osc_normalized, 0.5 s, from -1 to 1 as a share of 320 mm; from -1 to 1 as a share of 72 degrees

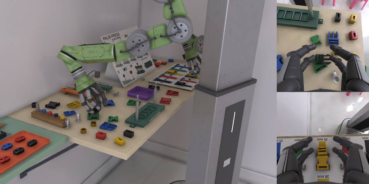R 337 -398 47, -47 -18 -87, -36 93 0, 55, tips 18 -35 147, 18 36 147, -18 35 147, -18 -35 146. L 242 388 65, -51 -25 -82, -45 89 1, 35, tips 18 26 147, 18 -25 146, -18 -28 148, -18 28 147. Base. Camera -838 1125 657, 69 -62 -37, -65 -76 4

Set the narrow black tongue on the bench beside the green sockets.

[-0.035, 0.255, 0.050, 0.000, 0.000, 0.000, 0.26, 0.000, 0.012, -0.001, 0.000, -0.014, 0.000, 0.000, -0.012, 0.000, 0.000, 0.013, 0.001, 0.039, -0.189, -0.055, 0.000, 0.000, 0.000, 0.44, 0.000, 0.000, 0.000, 0.000, 0.000, 0.000, 0.000, 0.004, -0.002, 0.000, -0.004, -0.001, 0.000, 0.000, 0.000]
